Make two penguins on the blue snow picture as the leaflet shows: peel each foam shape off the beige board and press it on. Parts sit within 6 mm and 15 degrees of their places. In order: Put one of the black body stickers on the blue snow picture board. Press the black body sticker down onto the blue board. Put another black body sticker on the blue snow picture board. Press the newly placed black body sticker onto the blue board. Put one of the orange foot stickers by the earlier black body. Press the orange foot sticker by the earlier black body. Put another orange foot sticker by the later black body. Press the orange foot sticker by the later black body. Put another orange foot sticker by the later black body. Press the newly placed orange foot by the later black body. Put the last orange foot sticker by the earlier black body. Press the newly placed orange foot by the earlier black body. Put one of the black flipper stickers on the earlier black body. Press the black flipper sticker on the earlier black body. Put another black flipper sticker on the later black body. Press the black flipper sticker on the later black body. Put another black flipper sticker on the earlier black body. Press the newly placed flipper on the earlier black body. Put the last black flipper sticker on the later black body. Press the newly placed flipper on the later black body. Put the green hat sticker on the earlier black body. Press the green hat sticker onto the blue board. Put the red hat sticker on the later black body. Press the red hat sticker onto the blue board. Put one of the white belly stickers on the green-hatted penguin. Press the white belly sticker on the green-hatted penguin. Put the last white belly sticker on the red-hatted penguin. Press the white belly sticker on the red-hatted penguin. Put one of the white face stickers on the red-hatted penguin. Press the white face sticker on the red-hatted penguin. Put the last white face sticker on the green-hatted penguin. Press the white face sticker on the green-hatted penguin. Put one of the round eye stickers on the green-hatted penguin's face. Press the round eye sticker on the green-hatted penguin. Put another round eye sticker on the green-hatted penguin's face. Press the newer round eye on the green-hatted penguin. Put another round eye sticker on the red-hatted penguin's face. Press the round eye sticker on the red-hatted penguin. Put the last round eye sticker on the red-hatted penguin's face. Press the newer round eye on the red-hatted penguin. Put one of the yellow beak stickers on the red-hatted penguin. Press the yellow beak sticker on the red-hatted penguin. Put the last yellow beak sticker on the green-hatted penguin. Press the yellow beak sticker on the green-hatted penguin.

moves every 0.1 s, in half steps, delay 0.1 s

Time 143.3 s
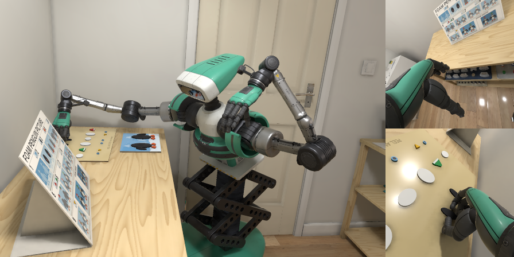C517 R354639620501600499514499401010t518529607i517565608m506543574r490540566l479539559e426608660 L540573502500600500579500562096t515512623i521394624m504394625r487393622l472396602e608590498

Rt500502500i500498500m500500501r500500501l500500501
Rt500499500m500501501r500500501l500500501
Rt500501499i500497499m500501499r500500498l501500499
R500500500t500501500i500499500m500501500r500500499l501500500
Rt500502499i500497499m500500499l500500499
Rm500500497r500501498l500500498
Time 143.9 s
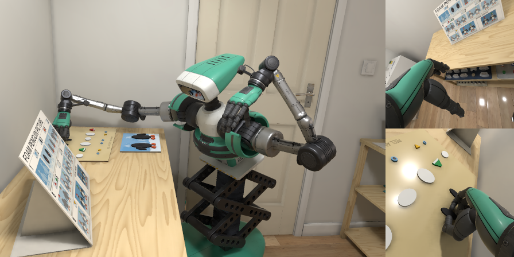C517 R354639620500600499514499401006t518532606i518562608m506544573r490540565l479539559e426608660 L540573502500600500579500562096t515512623i521394624m504394625r487393622l472396602e608590498

Rt500502499i500496498r500500497
Rm500500497r500500497l501500497
Ri500497499m500500497r500500497
R500496500t500503499m500500497l500501498
